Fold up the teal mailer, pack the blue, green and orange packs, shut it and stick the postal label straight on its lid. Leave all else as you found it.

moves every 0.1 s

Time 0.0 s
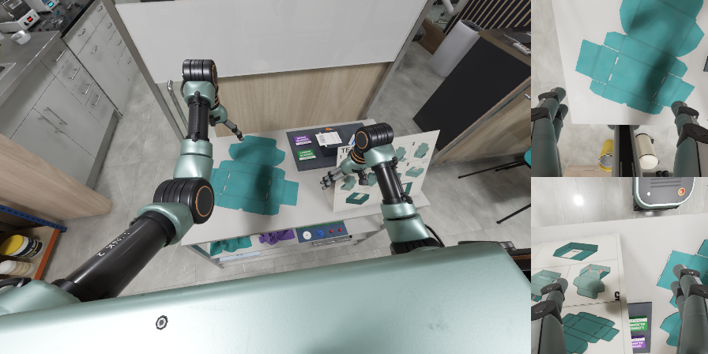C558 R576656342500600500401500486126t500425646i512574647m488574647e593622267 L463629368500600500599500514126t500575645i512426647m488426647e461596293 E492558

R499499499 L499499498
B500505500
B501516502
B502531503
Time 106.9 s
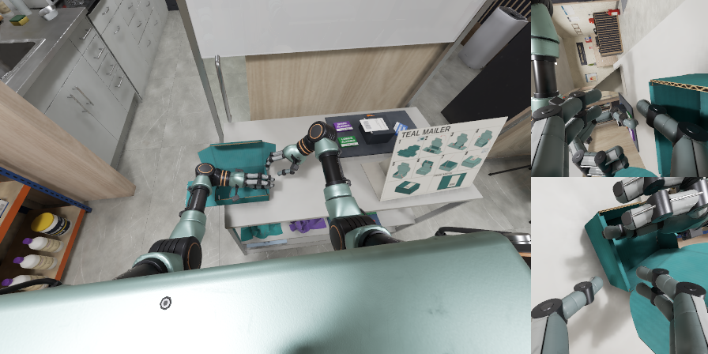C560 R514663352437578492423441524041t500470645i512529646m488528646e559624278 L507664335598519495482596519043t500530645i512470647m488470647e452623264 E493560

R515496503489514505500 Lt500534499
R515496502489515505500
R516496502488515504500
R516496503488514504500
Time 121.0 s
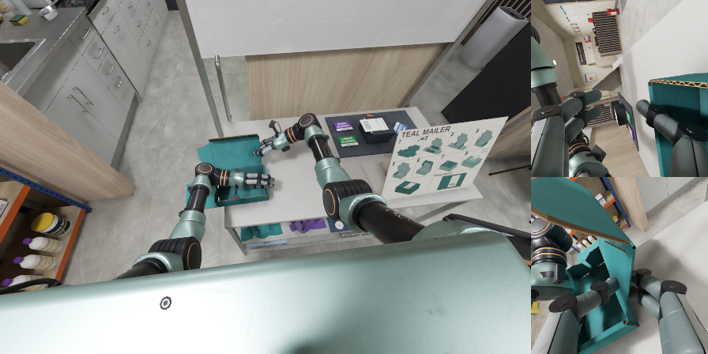C560 R494659370416554492519542588001t500492642i512509644m488511645e554612297 L506664335598520496481596520043t500530645i512470647m488470647e451623264 E493560

R504498495508498503500t500503499i500498499m500496499
R505498495508498503500t500500499i500501500m500501500
R506498495508498502500t500499499i500502500m500502499 Lt500529501
R507497494508497502500t500502499i500499500m500499499
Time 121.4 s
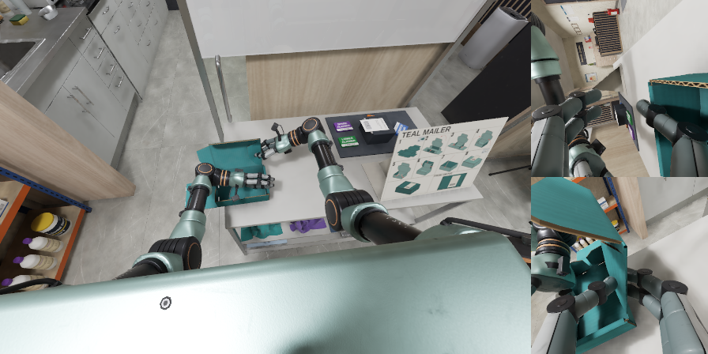C560 R496658367414551496515531594006t500489642i512510645m488513645e556616292 L507664335598520495482596520043t500530645i512470647m488470647e452623264 E493560

R509497494508496503500t500501499i500501500m500500499 Lt500529500
R511498494509496503500t500499499i500503500m500502500
R512498494509496503500m500502500
R512498494508496503500t500498499i500504499m500503499 Lt500529500
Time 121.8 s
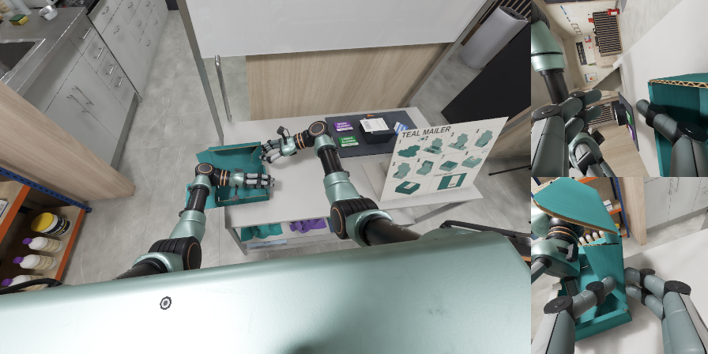C560 R500657364413548497508520598010t500487642i512513645m488515645e560619288 L506664335598520495482596520042t500530645i512470647m488470647e452623264 E493560

R515498497506495503500t500493501i500509500m500505500
R518499500504494502500t500489503i500510501m500506501
R524500504501494502500i500507502m500505502
R525501506499495501500t500495502m500504501
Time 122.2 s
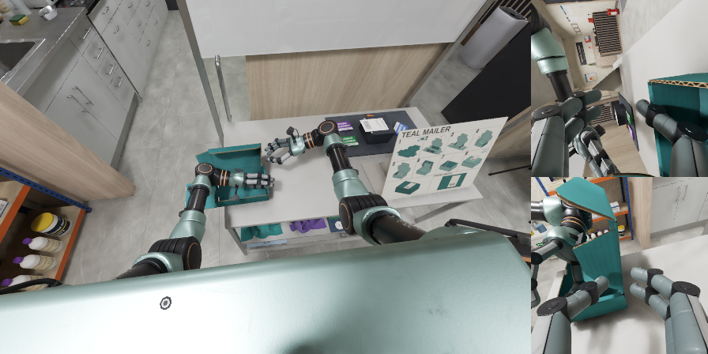C560 R509656365411545493499515599028t500477644i512522646m488521646e565618290 L506664335598520496482596520042t500530645i512470647m488470647e452623264 E493560

R517500505t500498501 Lt500528500
R506500502
hold
hold
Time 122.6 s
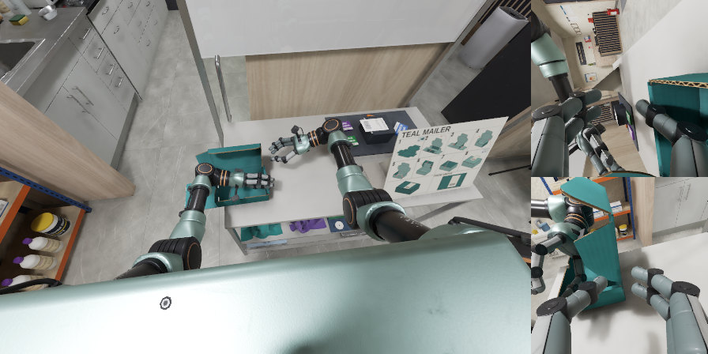C560 R512656365411545491498515599030t500476645i512523646m488523646e567616293 L506664335598520496481596520042t500529645i512470647m488470647e452623264 E493560

L497505497
R501500499 L497498497498498501500
R510500493502498500500 L496494497
R517500487505496499500 L494491498499497501500t500522499
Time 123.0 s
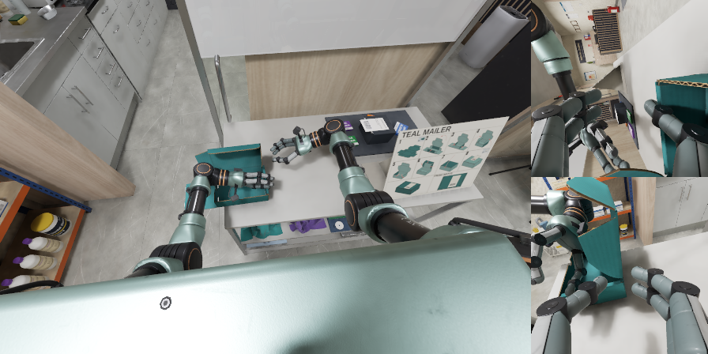C560 R515657363412546490496513599030t500476645i512523646m488523646e568616291 L506661334598520497481596518055t500542646i512470647m488470647e452624260 E493560

R513501486509492499500 L487489497t500516499
R504501487512489498500 L478487495t500508499
R498500488513488498500 L465486493t500499500
R496500488513488498500 L456487491499500499500t500502500i500496500m500496500
